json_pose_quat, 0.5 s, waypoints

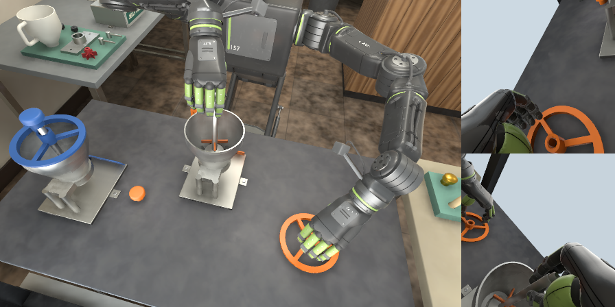R 530 22 262, 7 2 -100, 94 34 7, 5, tips 16 37 124, 21 59 126, 4 53 125, -12 51 122, -28 52 109. L 653 303 66, 0 -2 -100, -77 64 -1, 50, tips 15 -14 124, 21 -80 125, 4 -79 125, -13 -80 122, -27 -82 109. Base. Camera 918 151 632, -60 -14 -79, -28 96 5
{"right": {"position": [0.530, 0.022, 0.262], "rotation": [0.022, 0.572, 0.820, 0.029], "gripper": 0.005, "thumb": [0.016, 0.037, 0.124], "index": [0.021, 0.059, 0.126], "middle": [0.004, 0.053, 0.125], "ring": [-0.012, 0.051, 0.122], "little": [-0.028, 0.052, 0.109]}, "left": {"position": [0.653, 0.303, 0.066], "rotation": [0.005, 0.425, -0.905, 0.007], "gripper": 0.050, "thumb": [0.015, -0.014, 0.124], "index": [0.021, -0.080, 0.125], "middle": [0.004, -0.079, 0.125], "ring": [-0.013, -0.080, 0.122], "little": [-0.027, -0.082, 0.109]}, "base": [0.000, 0.000, 0.000]}

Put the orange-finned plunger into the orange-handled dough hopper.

{"right": {"position": [0.533, 0.024, 0.253], "gripper": 0.000, "thumb": [0.018, 0.050, 0.119], "index": [0.020, 0.049, 0.123], "middle": [0.004, 0.052, 0.124], "ring": [-0.012, 0.052, 0.122], "little": [-0.028, 0.053, 0.109]}, "left": {"rotation": [0.005, 0.425, -0.905, 0.006], "thumb": [0.015, -0.014, 0.125]}}
